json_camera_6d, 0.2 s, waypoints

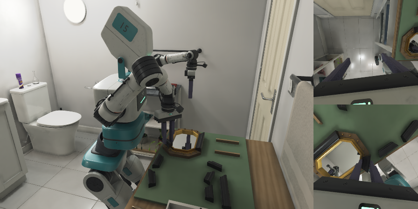R 56 180 1092, 1 94 35, -89 17 -43, 29. L 231 -75 1472, 1 93 36, -17 35 -92, 124. Base. Camera 642, -1 -93 -36
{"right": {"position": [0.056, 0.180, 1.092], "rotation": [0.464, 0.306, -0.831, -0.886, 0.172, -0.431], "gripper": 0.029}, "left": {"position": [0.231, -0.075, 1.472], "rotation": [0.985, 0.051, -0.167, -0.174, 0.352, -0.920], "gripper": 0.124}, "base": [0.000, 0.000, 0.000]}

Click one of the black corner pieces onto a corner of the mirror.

{"right": {"position": [0.057, 0.183, 1.094], "rotation": [0.464, 0.315, -0.828, -0.886, 0.175, -0.429], "gripper": 0.000}, "left": {"position": [0.231, -0.075, 1.472], "rotation": [0.985, 0.051, -0.167, -0.174, 0.352, -0.920], "gripper": 0.124}, "base": [0.000, 0.000, 0.000]}
